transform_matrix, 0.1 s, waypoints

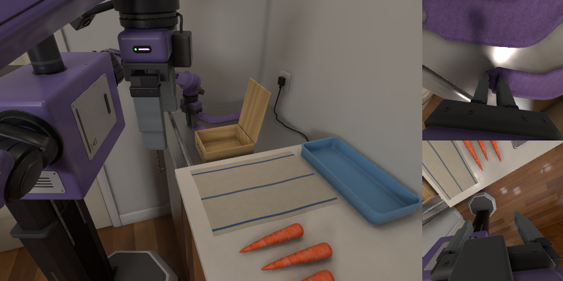R 344 -248 1284, 0 0 -100, 0 -100 0, 94. L 320 466 864, 0 0 -100, 75 -66 0, 21. Base. Camera 414 -557 1455, 0 83 -56, 100 0 0
right matrix: 1.000 -0.001 0.001 0.344 -0.001 -1.000 0.001 -0.248 0.001 -0.001 -1.000 1.284; gripper: 0.094
left matrix: 0.660 0.751 0.002 0.320 0.751 -0.660 -0.003 0.466 -0.001 0.003 -1.000 0.864; gripper: 0.021
base: 0.000 0.000 0.000

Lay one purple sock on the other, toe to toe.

right matrix: 1.000 -0.001 0.000 0.344 -0.001 -1.000 0.000 -0.247 0.000 0.000 -1.000 1.284
left matrix: 0.660 0.751 -0.003 0.324 0.751 -0.660 0.000 0.462 -0.001 -0.002 -1.000 0.862; gripper: 0.011
